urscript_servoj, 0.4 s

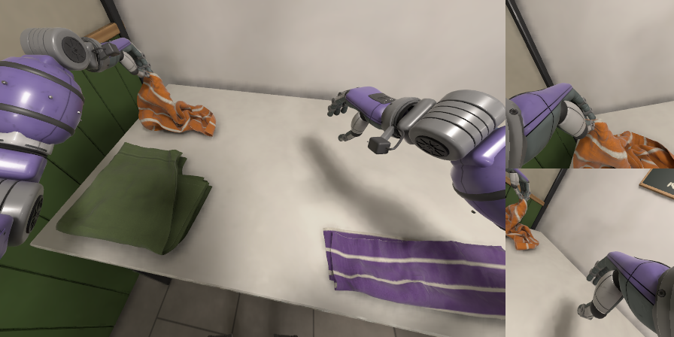R joints 56 60 -28 128 33 -57 40, 540 -204 977, 41 11 -91, 88 23 42, 50, tips 15 15 124, 21 79 125, 4 79 125, -13 79 122. L joints 80 36 -21 72 46 -54 17, 734 305 1002, 39 -27 -88, -92 -14 -37, 0, tips 16 -45 121, 21 -57 124, 4 -56 123, -12 -55 121. Torso joints 406. Base. Head 0 52. Camera 170 0 1278, 62 0 -79, 0 -100 0
servoj([0.9729, 1.0428, -0.4926, 2.2380, 0.5806, -0.9963, 0.7003]) # right
rq_move(123) # right
set_thumb([0.015, 0.015, 0.124]) # right
set_index([0.021, 0.079, 0.125]) # right
set_middle([0.004, 0.079, 0.125]) # right
set_ring([-0.013, 0.079, 0.122]) # right
servoj([1.3939, 0.6263, -0.3666, 1.2635, 0.7987, -0.9390, 0.3050]) # left
rq_move(255) # left
set_thumb([0.016, -0.045, 0.121]) # left
set_index([0.021, -0.057, 0.124]) # left
set_middle([0.004, -0.056, 0.123]) # left
set_ring([-0.012, -0.055, 0.121]) # left
set_torso([0.406])
set_base([0.000, 0.000, 0.0000])
set_head([-0.0001, 0.9074])

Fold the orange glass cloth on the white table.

servoj([0.9433, 1.0431, -0.4718, 2.2445, 0.5554, -0.9793, 0.7342]) # right
set_thumb([0.015, 0.014, 0.124]) # right
servoj([1.4005, 0.6255, -0.3656, 1.2808, 0.7985, -0.9497, 0.3110]) # left
set_thumb([0.017, -0.051, 0.119]) # left
set_index([0.020, -0.051, 0.122]) # left
set_head([-0.0001, 0.9095])
